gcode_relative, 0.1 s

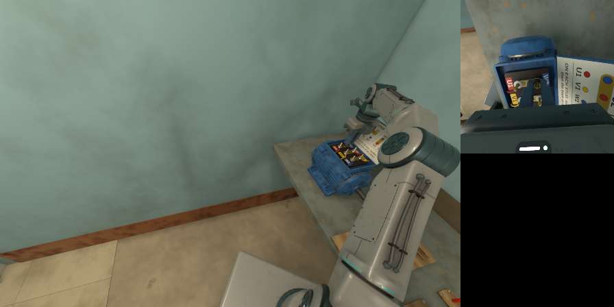R 736 -83 211, 0 0 -100, 56 -83 0, 12. Base. Camera -3 181 749, 64 26 -73, 38 -92 0

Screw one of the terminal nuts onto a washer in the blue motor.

G91 G1 X0.3 Y0.1 Z-0.3 A0.0 B0.0 C-12.2 S0.0
